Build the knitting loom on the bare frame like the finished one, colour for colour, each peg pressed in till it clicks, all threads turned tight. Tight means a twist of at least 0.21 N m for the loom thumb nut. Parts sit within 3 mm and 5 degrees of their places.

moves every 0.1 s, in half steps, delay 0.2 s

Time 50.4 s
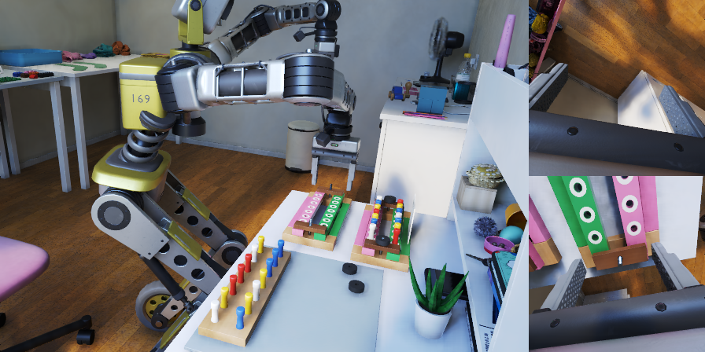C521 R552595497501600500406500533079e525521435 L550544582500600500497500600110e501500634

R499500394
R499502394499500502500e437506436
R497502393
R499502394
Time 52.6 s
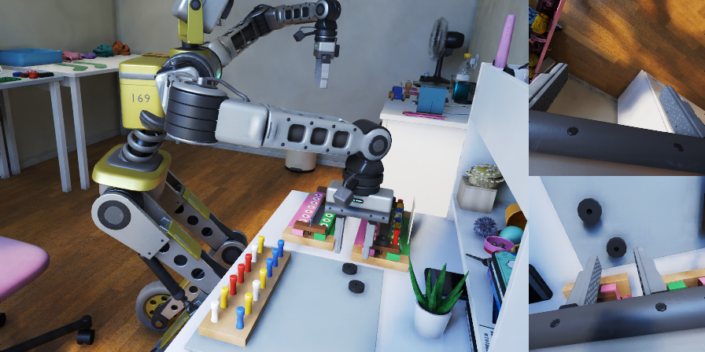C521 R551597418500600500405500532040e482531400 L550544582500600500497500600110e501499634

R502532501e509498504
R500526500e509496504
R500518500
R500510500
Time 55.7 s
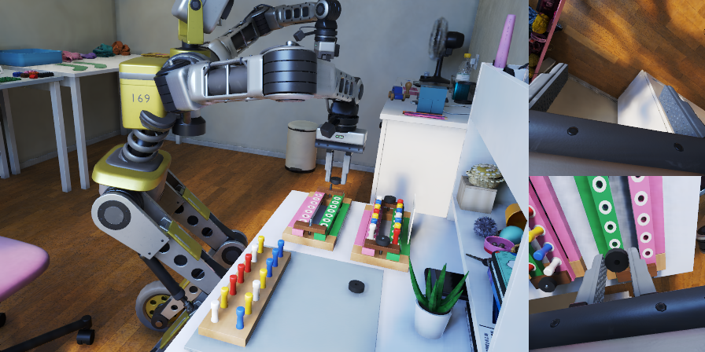C521 R552587487500600499405500532027e518517425 L550543582500600500497500600110e501499634

R501512533
R501510513
hold
R500500500
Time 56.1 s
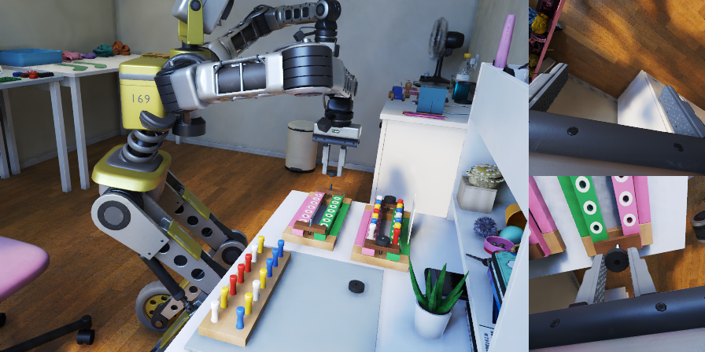C521 R552588500500600500405500532027e525517435 L550544582500600500497500600110e501500634

hold
R500502500
R501510498
R501520498
R500522500
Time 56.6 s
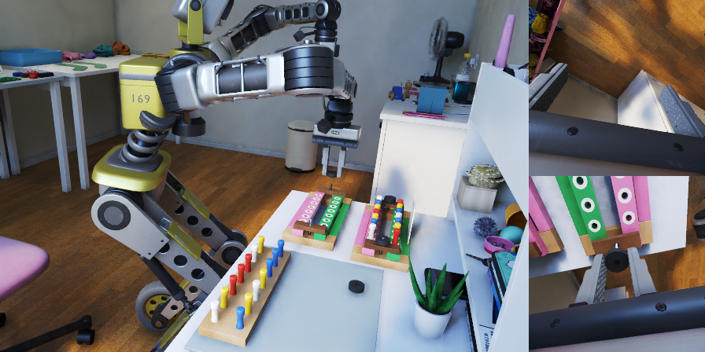C521 R552589501500600500405500532027e525517436 L550543582500600500497500600110e501500634

R500518500
R500516500
R500516500
R500510500
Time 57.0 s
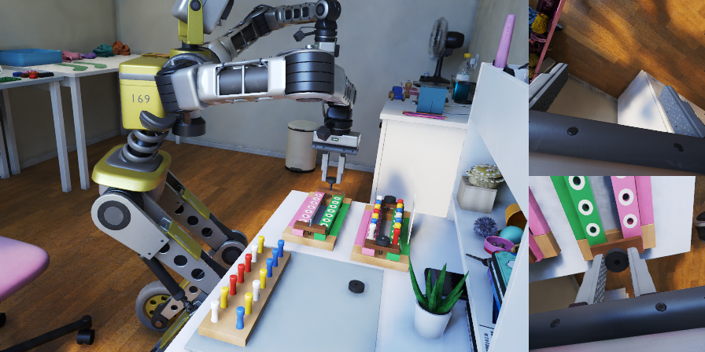C521 R552593500500600500405500532027e526519436 L550544582500600500497500600110e501500634

hold
hold
R498506499
R498512499500500500512
hold
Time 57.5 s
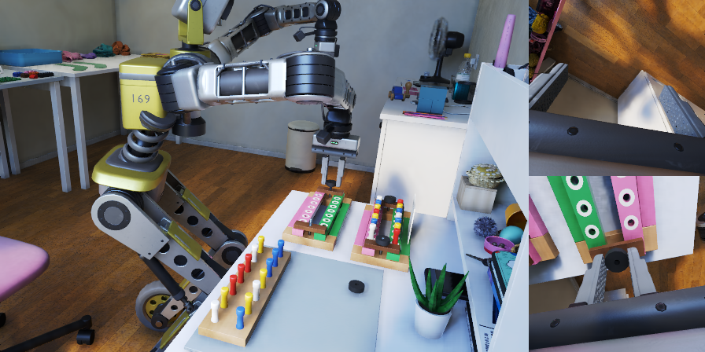C521 R552595500500600500405500532027e526521436 L550544582500600500497500600110e501500634

R500504500
hold
R501496498500498500500
R500476493500496500500
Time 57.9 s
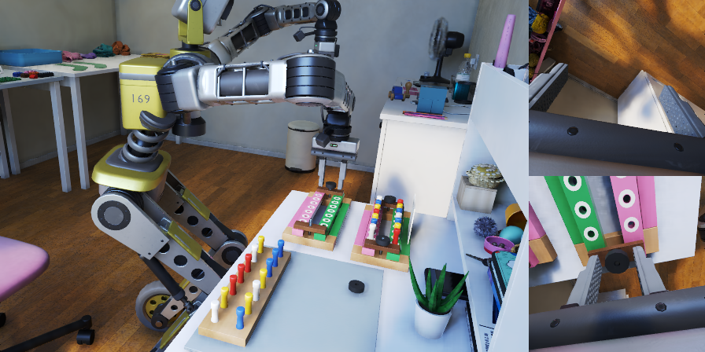C521 R552597500500600500405500532039e526521436 L550544582500600500497500600110e501500634

R501458481500492500500 L500500500500504500500
R500466451500482500500 L500500500500522500500
R499484418500470500500 L500500500500544500500
R499498404500464500500e448504429 L500500500500554500500
